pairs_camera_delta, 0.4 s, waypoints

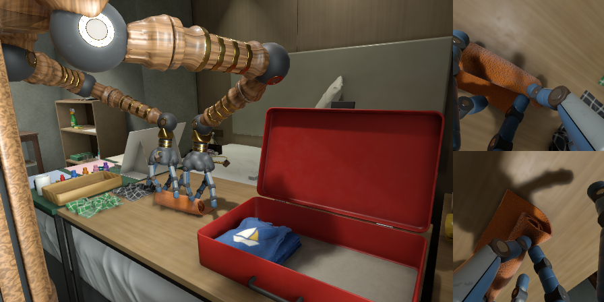R -123 178 1141, -11 99 9, -73 -2 -68, 1, tips 0 -8 180, 115 0 177, 0 13 182, -130 0 171. L -279 159 1239, -11 99 10, -73 -1 -68, 2, tips 0 10 181, 116 0 177, 0 -11 181, -116 0 177. Base. Camera 502, -4 -97 -23

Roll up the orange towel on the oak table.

R: position x=+10 y=-1 z=+12 rotation rx=-5.4 ry=-1.3 rz=+6.1 grip=-1 thumb thumb_x=+0 thumb_y=+16 thumb_z=-9 index index_x=+0 index_y=+0 index_z=+1 middle middle_x=+0 middle_y=-25 middle_z=-15 ring ring_x=+0 ring_y=+0 ring_z=+0 | L: position x=+10 y=+0 z=+12 rotation rx=-5.3 ry=-1.2 rz=+6.0 grip=-2 thumb thumb_x=+0 thumb_y=-18 thumb_z=-10 index index_x=+0 index_y=+0 index_z=+0 middle middle_x=+0 middle_y=+23 middle_z=-15 ring ring_x=+0 ring_y=+0 ring_z=+0 | base forward=+0 left=+0 turn_left=+0.0
